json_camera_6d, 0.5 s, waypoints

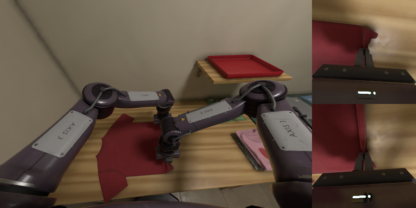R 56 302 575, 0 70 71, 100 -6 5, 4. L 42 160 716, 0 71 71, 100 -6 5, 4. Base. Head 0 45. Camera 644, 0 -70 -71
{"right": {"position": [0.056, 0.302, 0.575], "rotation": [-0.078, -0.711, 0.699, 0.997, -0.056, 0.054], "gripper": 0.004}, "left": {"position": [0.042, 0.160, 0.716], "rotation": [-0.078, -0.707, 0.703, 0.997, -0.058, 0.052], "gripper": 0.004}, "base": [0.000, 0.000, 0.000], "head": [0.001, 0.787]}

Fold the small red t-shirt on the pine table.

{"right": {"position": [0.056, 0.302, 0.576], "rotation": [-0.078, -0.710, 0.699, 0.997, -0.056, 0.055], "gripper": 0.006}, "left": {"position": [0.042, 0.160, 0.716], "rotation": [-0.078, -0.706, 0.704, 0.997, -0.057, 0.053], "gripper": 0.006}, "base": [0.017, -0.065, 0.002], "head": [0.000, 0.787]}
